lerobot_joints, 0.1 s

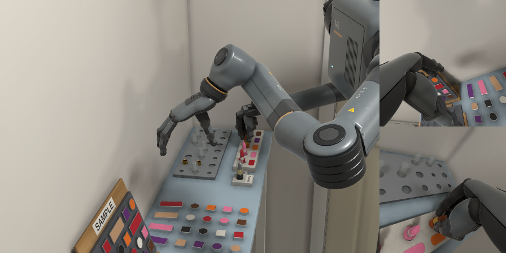R joints -39 25 -12 126 -21 -77 85, 302 -395 47, 0 1 -100, 40 -91 -1, 9, tips 16 33 123, 24 57 124, 6 60 124, -14 43 56. L joints 49 54 -58 131 34 -90 79, 514 75 274, 0 0 -100, -100 0 0, 96, tips 17 13 122, 29 -106 123, 6 -107 125, -18 -107 121. Torso joints 822. Base. Camera 552 1168 821, -4 -91 -42, -100 6 -4
{"right_j1.pos": -38.6, "right_j2.pos": 25.1, "right_j3.pos": -11.7, "right_j4.pos": 126.1, "right_j5.pos": -21.3, "right_j6.pos": -77.5, "right_j7.pos": 85.3, "right_grip.pos": 10, "right_thumb_x.pos": 16.0, "right_thumb_y.pos": 32.8, "right_thumb_z.pos": 123.5, "right_index_x.pos": 24.4, "right_index_y.pos": 57.2, "right_index_z.pos": 123.5, "right_middle_x.pos": 5.6, "right_middle_y.pos": 60.0, "right_middle_z.pos": 124.0, "right_ring_x.pos": -13.5, "right_ring_y.pos": 42.5, "right_ring_z.pos": 56.1, "left_j1.pos": 48.8, "left_j2.pos": 54.1, "left_j3.pos": -57.7, "left_j4.pos": 131.4, "left_j5.pos": 33.9, "left_j6.pos": -90.0, "left_j7.pos": 79.0, "left_grip.pos": 100, "left_thumb_x.pos": 16.9, "left_thumb_y.pos": 12.6, "left_thumb_z.pos": 122.0, "left_index_x.pos": 29.1, "left_index_y.pos": -106.0, "left_index_z.pos": 123.5, "left_middle_x.pos": 5.6, "left_middle_y.pos": -106.9, "left_middle_z.pos": 124.6, "left_ring_x.pos": -18.0, "left_ring_y.pos": -107.0, "left_ring_z.pos": 121.0, "t1.pos": 821.9, "forward.pos": 0.0, "left.pos": 0.0, "turn_left.pos": 0.0}

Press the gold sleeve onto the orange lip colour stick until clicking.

{"right_j1.pos": -38.4, "right_j2.pos": 24.9, "right_j3.pos": -11.9, "right_j4.pos": 124.9, "right_j5.pos": -21.7, "right_j6.pos": -76.6, "right_j7.pos": 85.7, "right_grip.pos": 10, "right_thumb_x.pos": 17.0, "right_thumb_y.pos": 35.8, "right_thumb_z.pos": 123.5, "right_index_x.pos": 24.4, "right_index_y.pos": 58.2, "right_index_z.pos": 124.5, "right_middle_x.pos": 5.6, "right_middle_y.pos": 58.0, "right_middle_z.pos": 124.0, "right_ring_x.pos": -13.5, "right_ring_y.pos": 40.5, "right_ring_z.pos": 67.1, "left_j1.pos": 48.8, "left_j2.pos": 54.0, "left_j3.pos": -57.8, "left_j4.pos": 131.3, "left_j5.pos": 33.9, "left_j6.pos": -89.9, "left_j7.pos": 79.0, "left_grip.pos": 100, "left_thumb_x.pos": 16.8, "left_thumb_y.pos": 12.6, "left_thumb_z.pos": 122.0, "left_index_x.pos": 29.1, "left_index_y.pos": -106.0, "left_index_z.pos": 123.5, "left_middle_x.pos": 5.6, "left_middle_y.pos": -106.9, "left_middle_z.pos": 124.6, "left_ring_x.pos": -18.0, "left_ring_y.pos": -107.0, "left_ring_z.pos": 121.0, "t1.pos": 822.2, "forward.pos": 0.0, "left.pos": 0.0, "turn_left.pos": 0.0}
